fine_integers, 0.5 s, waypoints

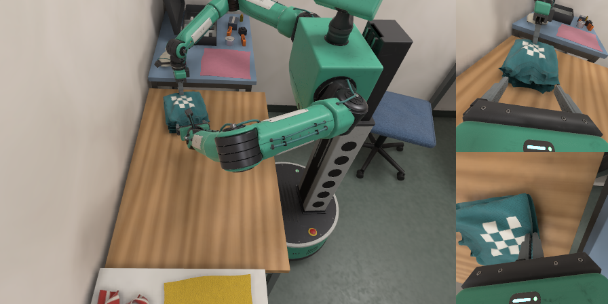R 607 -242 71, -3 17 -98, 20 -96 -17, 4. L 553 12 101, 17 -86 -48, -98 -20 1, 100. Base. Camera 499 923 999, -8 -64 -76, -100 6 5
60729,-24198,7131,-29521,-2965,171,384,55331,1200,10059,17473,-14231,10275,9983,0,0,0

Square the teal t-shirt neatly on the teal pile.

60880,-24943,7118,-29527,-2959,156,526,55338,1201,10055,17471,-14229,10276,9983,-1,-1,-4
